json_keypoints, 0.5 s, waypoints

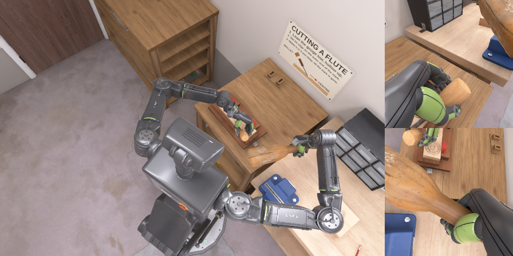R 420 -319 1081, -35 -24 -91, 64 64 -42, 0, tips 15 50 120, 22 51 126, 5 38 119, -13 47 122, -27 48 108. L 413 -61 981, -44 -33 -84, -62 79 1, 32, tips 16 -23 124, 21 -71 125, 3 -69 125, -13 -64 121, -28 -67 109. Base. Camera -173 -203 2278, 33 26 -91, 59 -81 -2
{"right": {"points": [461.9, -290.6, 1190.0, 413.7, -325.7, 1085.5, 426.5, -312.8, 1077.1], "thumb": [15.4, 49.6, 119.8], "index": [21.8, 51.5, 125.6], "middle": [5.0, 37.9, 119.0], "ring": [-12.9, 46.6, 121.7], "little": [-27.1, 47.6, 108.3]}, "left": {"points": [465.0, -21.3, 1081.5, 396.6, -40.1, 981.2, 428.7, -81.2, 980.6], "thumb": [16.3, -23.0, 124.3], "index": [21.2, -71.3, 125.1], "middle": [3.5, -69.0, 125.2], "ring": [-12.5, -64.2, 120.7], "little": [-27.5, -67.2, 109.2]}, "base": [0.0, 0.0, 0.000]}

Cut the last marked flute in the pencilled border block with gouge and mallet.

{"right": {"points": [462.9, -291.9, 1191.9, 413.3, -325.1, 1087.2, 426.1, -312.1, 1079.0], "thumb": [27.4, 82.6, 96.8], "index": [18.0, 14.7, 101.8], "middle": [5.8, 35.1, 116.5], "little": [-27.0, 48.3, 108.7]}, "left": {"points": [465.7, -24.9, 1083.4, 401.9, -49.7, 983.1, 424.7, -78.9, 982.7], "thumb": [18.8, -59.1, 111.2], "index": [20.9, -49.9, 118.3], "middle": [4.0, -59.8, 121.7], "ring": [-11.8, -60.4, 119.4], "little": [-27.6, -67.9, 109.1]}, "base": [0.2, 0.1, 0.000]}
